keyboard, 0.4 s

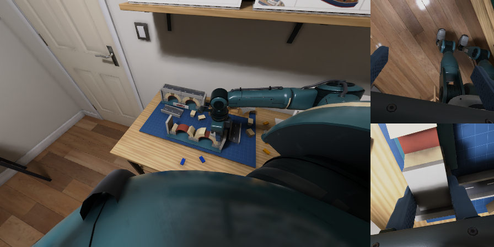R 163 489 337, 20 98 -7, 35 0 94, 40. L -390 218 31, 0 100 0, 90 0 44, 110. Base. Head -26 50. Camera 1410, 0 77 64, 100 0 0

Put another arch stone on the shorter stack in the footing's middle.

R> a1 r2 z15
